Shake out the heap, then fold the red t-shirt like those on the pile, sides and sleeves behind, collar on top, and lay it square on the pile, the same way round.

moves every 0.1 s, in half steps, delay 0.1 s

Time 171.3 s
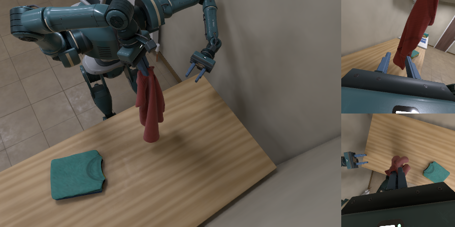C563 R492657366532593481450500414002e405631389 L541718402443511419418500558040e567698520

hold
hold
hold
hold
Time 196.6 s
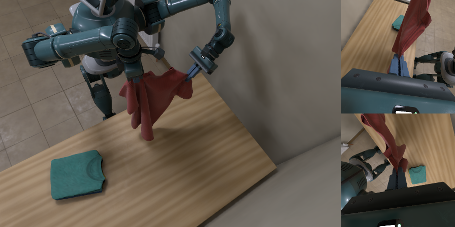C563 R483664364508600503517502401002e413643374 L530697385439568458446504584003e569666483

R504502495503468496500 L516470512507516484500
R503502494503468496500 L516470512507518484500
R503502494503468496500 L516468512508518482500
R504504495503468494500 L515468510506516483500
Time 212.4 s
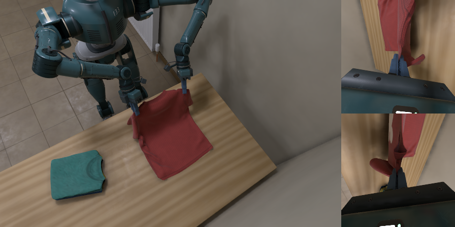C563 R480752372526579444567444452002e406668382 L538753403511577437494564577003e562688503

hold
hold
hold
hold
hold
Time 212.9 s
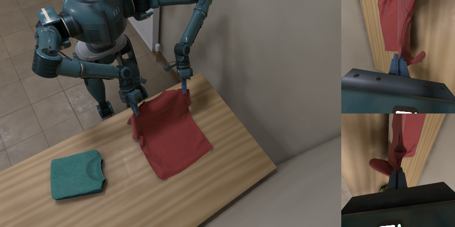C563 R480752372526579444567444452002e406668382 L538753403511577437494564577003e562688503

hold
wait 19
R496506505 L496506505
R492512511499496503500 L492514511501502497500
R490520519497494504500 L487522519502506495500
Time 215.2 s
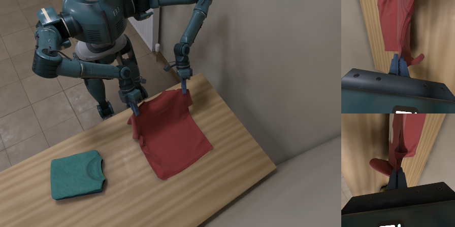C563 R479753373526579445567444452002e406668382 L538754404511577437494564577003e562688504

R489528525497492506500 L483528523503508494500
R487536530497492506500 L481536527502508492500
R487540535497490506500 L477540529502508492500
R488540536497490506500 L475542528502508492500
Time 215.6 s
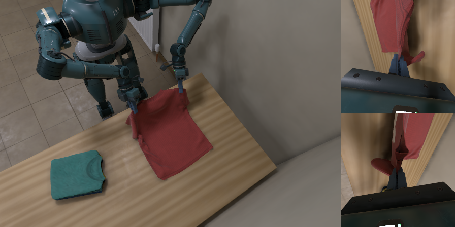C563 R477760379527579444572445458002e409670382 L534760409511577437502563578003e562691505

R489540534498490508500 L474540524502508492500e502532499
R493542536500490504500 L473542522503508494500
R496544537504488500500 L472542520502508499500
R501544538509488495500 L466542517502506503500
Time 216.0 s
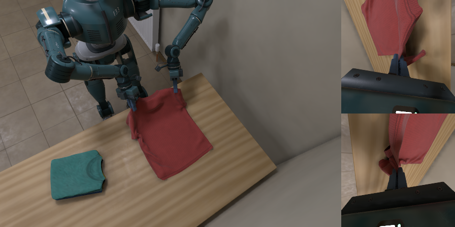C563 R475769387528579446577448464002e414675382 L528769414511577438510561578003e563697505

R504544539512488493500e505532493 L464542513504506507500
R506544540515488489500e501534493 L465542511505504509500e498532492
R506544540515490489500 L466542512503504510500
R501544538517496490500 L469544518502500512500
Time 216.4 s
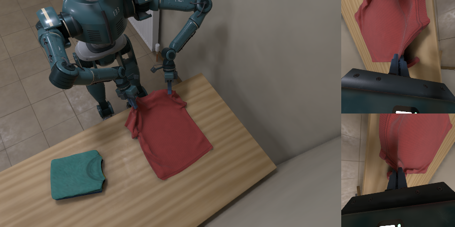C563 R476778395537581456577446466002e416683381 L521778417505579440509560580003e563702503

R497542536521502488500 L474544519504494519500
R495540532521506488500e475560484 L479542519504492519500
R497536527517506490500e470564483 L482536517503492517500
R497528520512504493500e474554490 L486528515503494514500
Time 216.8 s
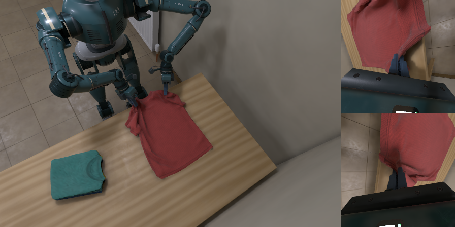C563 R476787402543584467572446457002e413694378 L515787421497581441499559581003e562708503

R496518514509502495500e484532495 L491520512503496510500
R497510506505502497500
R499502503
L500500500
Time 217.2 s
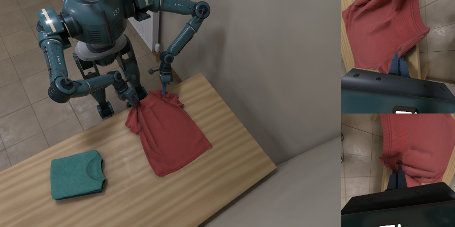C563 R476791405546584470569445453002e408702376 L514791423494581442494557582003e562711504

hold
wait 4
R495502498500504500500 L502502503500496500500
R489506497499508503500 L507506508499494503500
R482510496499512503500 L510508513499490503500
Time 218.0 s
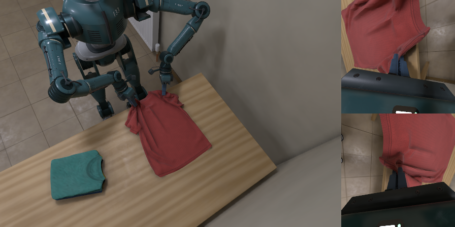C563 R475791404545584469568446452002e408702376 L514791424495582442492557582003e562711504

R477512497498516501500 L512510516499486503500
R473514497497520502500 L512514521501482502500
R469516497497524504500 L513518523500482504500e493522529
R474514499497522504500 L512516521500484504500e487540546
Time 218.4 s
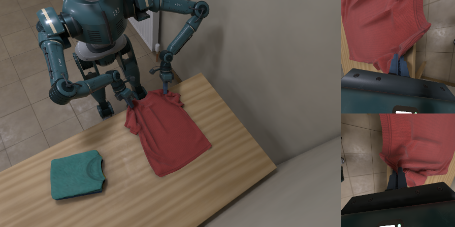C563 R470794404540584464564446445002e408706376 L516793427499581442484557580003e562713508

R477512499498518501500 L511514519499486503500e481550556
R481510499498516501500 L508512518499488503500e477552561
R481510499498516501500 L504508516497488504500e472552557
R484508500496516500500 L506510515497488504500e469550554
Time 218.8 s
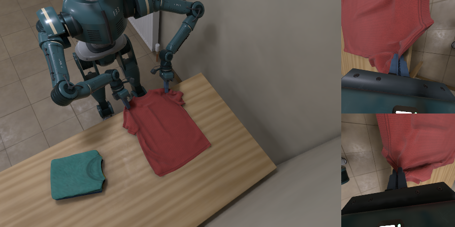C563 R465797404533584457555446436002e408710377 L518797431503581442472557578003e558723519

R485508502497514499500 L510510517498490501500e466546554
R488508502497512499500 L509508516498490501500e466538546
R489508501498508501500 L506506510499492503500e473530534
L504506507e485516518
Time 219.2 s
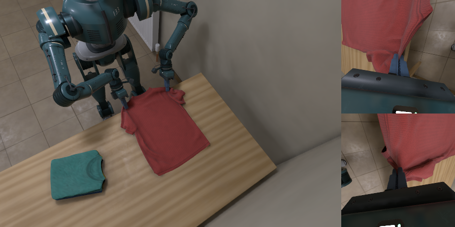C563 R462798404529583452548444433002e409714378 L520798434506580440465558574003e551732530

R497504499501502502500
hold
hold
R498500501501500502511 L502504503502500499511
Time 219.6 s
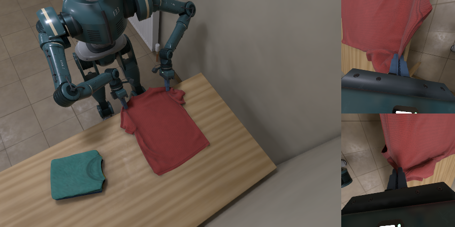C563 R461798404528583451547444432002e409715378 L520798434506580440465558573003e549734533

R499498503 L500500504
R501494502 L497498504
R499490503 L495498507
R494480510503500501500 L494488515505498502500
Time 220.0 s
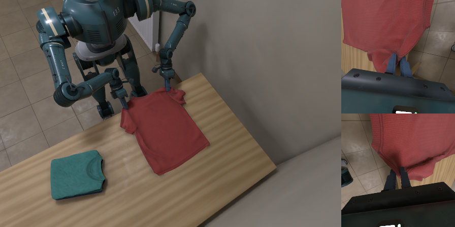C563 R461798404527583452548444432013e409715378 L520797435506580440465558573013e550734533

R489472518506500503500 L494474522509500504500
R486460524511500508500 L496458530511500508500
R482452526514502508500 L500452532512498509500
R486452515516510505500 L507452524513488511500
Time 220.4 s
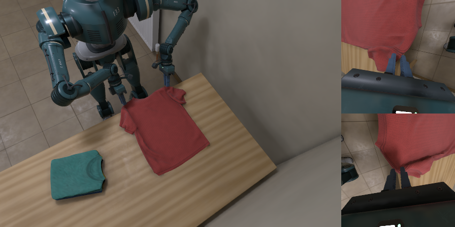C563 R459790408525587457549450429013e408711377 L519791440504584446462551577014e552728534

R492458502518520499500e474470490 L514460513514476513500
R495466491519526496500 L519466505512472514500
R498470488519528496540 L520468503512472514540
R496472484519528496540 L520470498512470514540
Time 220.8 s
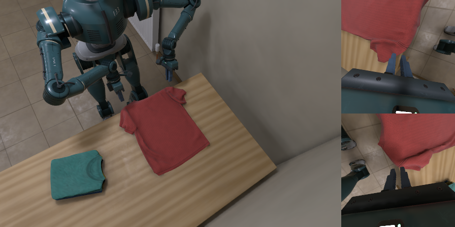C563 R457782409520592465537460416013e402705375 L523782443504589455445540574015e554721534

R495474480517528497540 L520474495512470514540
R494476478517528497535 L521476493513472511500
R496478477519526496500 L523478492513472511500
R497480474518526495500 L522480490512470514500
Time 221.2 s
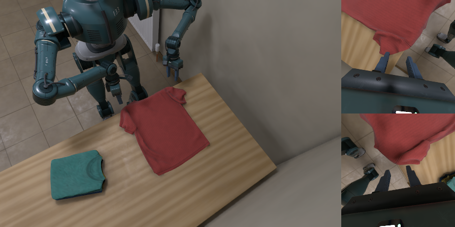C563 R456776404516595474518472406047e393702373 L527776442504593465428527563051e555722531

R498482471518528495500 L521480488512470514500
R498484471519528496500 L521480488511472512500
R497484470517526497500 L521482488511472512500
R498484471517526497500 L518484487512470514500
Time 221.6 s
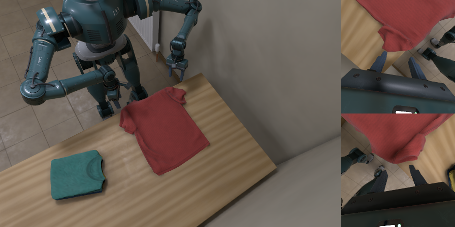C563 R455772398515598485497485401060e383701373 L532772440501597474413514548060e556725525

R499484473519528496500 L518484487512470514500
R500484475517528497500 L518484487513472511500
R500482475515528498500 L518484487512472509500
R501482474510530501500e491488500 L518484487510468506500e503506480
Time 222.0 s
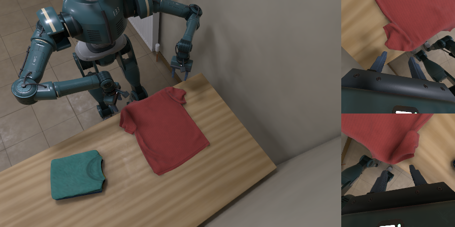C563 R454769393515599494477498403060e376701373 L536769437497599483404502528060e556728519

R500484472505532504500e502484499 L519482489508466502500e501506474
R500484475504532507500 L519482489507468501500e503504473
R500484475504532507500 L518484487507468501500
R502484471503532505500 L518484487507468501500
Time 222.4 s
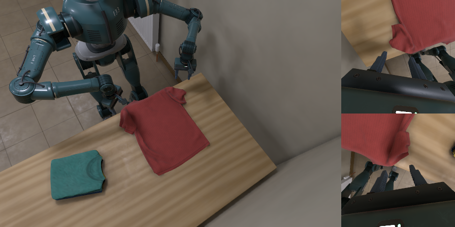C563 R454765387511599496454502411060e376698373 L540765434498599489400499504060e557729512

R502486471504534507500 L518486487506466499500e503494473
R503486473504534507500 L518486487506466499500e507484475
R503486473504532507500 L518486487507468501500e509478474
R503486473504532507500 L517486486507468501500e509476474
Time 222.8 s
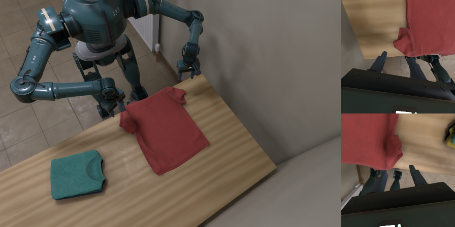C563 R455762381506600497433502426060e378697373 L544762431500600494402499479060e557728507

R503488473504532507500 L516488484507468501500e507478475
R504490475503530505500 L515490487507470501500e506478478
R503492477503526505500 L512490489505474502500e506478483
R502494483502518503500 L508492491503480501500e505482488
